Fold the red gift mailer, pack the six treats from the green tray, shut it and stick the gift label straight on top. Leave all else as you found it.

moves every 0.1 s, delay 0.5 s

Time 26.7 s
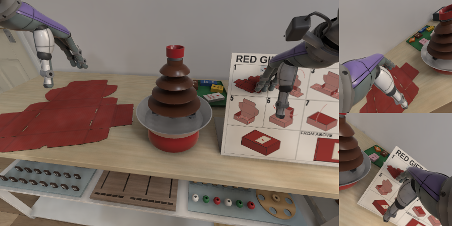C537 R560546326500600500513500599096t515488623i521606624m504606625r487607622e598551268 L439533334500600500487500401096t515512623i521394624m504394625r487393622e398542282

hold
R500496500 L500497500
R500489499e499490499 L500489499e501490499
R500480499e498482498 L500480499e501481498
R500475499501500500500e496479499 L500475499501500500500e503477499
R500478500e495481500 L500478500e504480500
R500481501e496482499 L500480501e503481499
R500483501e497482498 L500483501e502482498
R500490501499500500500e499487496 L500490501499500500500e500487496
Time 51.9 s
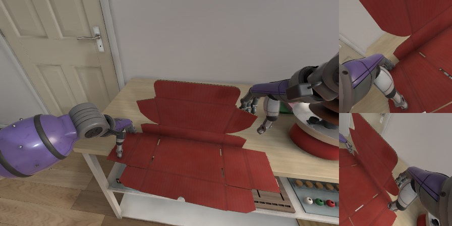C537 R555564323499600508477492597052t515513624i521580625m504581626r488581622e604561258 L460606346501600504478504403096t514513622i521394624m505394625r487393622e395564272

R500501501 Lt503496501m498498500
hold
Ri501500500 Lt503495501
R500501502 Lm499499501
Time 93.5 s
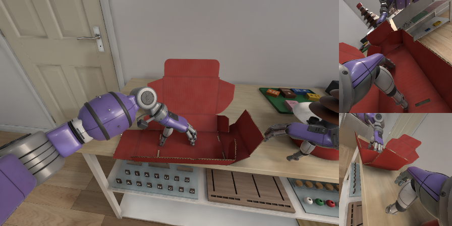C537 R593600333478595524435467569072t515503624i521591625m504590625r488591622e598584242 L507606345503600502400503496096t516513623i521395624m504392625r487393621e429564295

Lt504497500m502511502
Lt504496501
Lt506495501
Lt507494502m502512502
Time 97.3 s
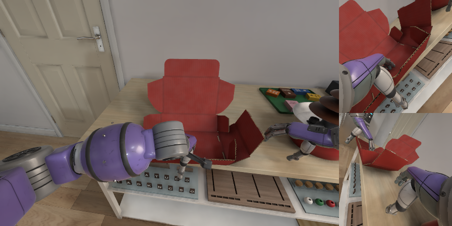C537 R592599333478595524435467569072t515503624i521591625m504590625r488591622e598584242 L513606325500600501460501408096t515513623i521394624m504394624r487393621e429570291

R493498498 L492509504497516502500m501496502
L492509504496516502500
L492509504496517502500
L494510503496513502500t500499500m501497501
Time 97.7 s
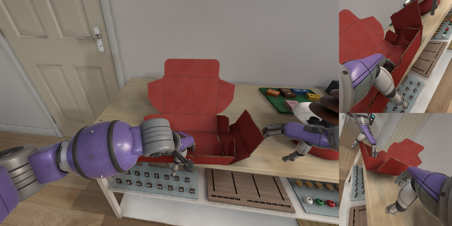C537 R585596330477594524434466567072t515503624i521591625m504590625r488591622e597586240 L511606326501600503441503419096t515512623i521394624m503396624r487393621e422568290

L496510502496507503500t500498500
L498509500t500497500
Lt499496501m502499501
hold
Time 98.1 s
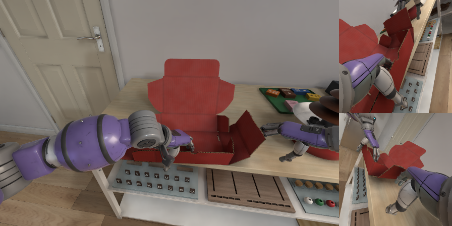C537 R582594329476594524433466566072t515503624i521591625m504590625r488591622e597587239 L508606328502600504426504433096t515512623i521394624m503395625r487393621e416564289

hold
hold
R501501502 Lm502500501
hold
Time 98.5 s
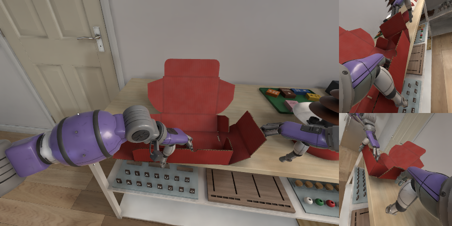C537 R582594329476594524433466566072t515503624i521591625m504590625r488591622e597587239 L506606329503600503417504445096t516510623i521394624m503392625r487393621e414563288

Lm502501501
R500501501
hold
hold
Lm502502501
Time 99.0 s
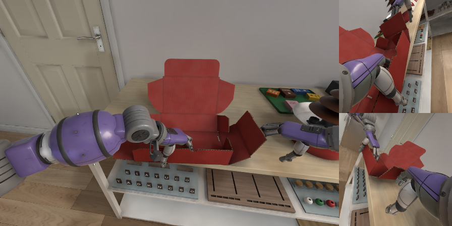C537 R582595329476594524433466566072t515503624i521591625m504590625r488591622e597587239 L506606329503600503417504445096t516507624i521394624m504392625r487393621e414563288

R497500501
R491498502
R487495502501499501500
R486492502502497502500
R486491503503497503500 Lt499500500m501503501
R486491503503497504500
R487491503503496504500
